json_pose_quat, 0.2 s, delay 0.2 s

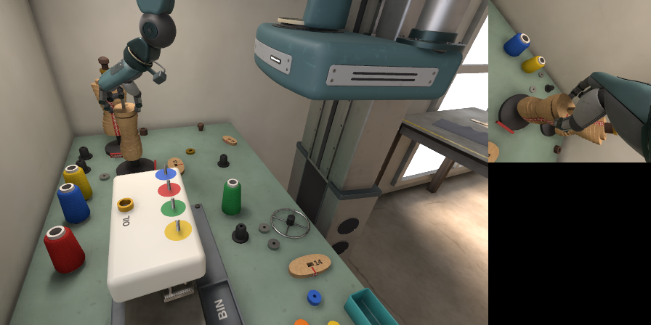R 464 -176 215, 1 -37 -93, 100 7 -2, 32, tips 16 14 125, 15 79 125, 7 44 65. Base. Camera 306 511 478, -22 -81 -54, -97 22 7
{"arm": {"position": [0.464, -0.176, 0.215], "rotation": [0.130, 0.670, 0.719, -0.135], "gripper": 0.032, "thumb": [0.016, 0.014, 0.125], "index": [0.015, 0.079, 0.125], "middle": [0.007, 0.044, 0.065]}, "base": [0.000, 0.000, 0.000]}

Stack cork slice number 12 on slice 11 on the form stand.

{"arm": {"position": [0.463, -0.176, 0.214], "rotation": [0.131, 0.670, 0.718, -0.135], "gripper": 0.040, "thumb": [0.016, 0.009, 0.125], "index": [0.015, 0.085, 0.125]}}
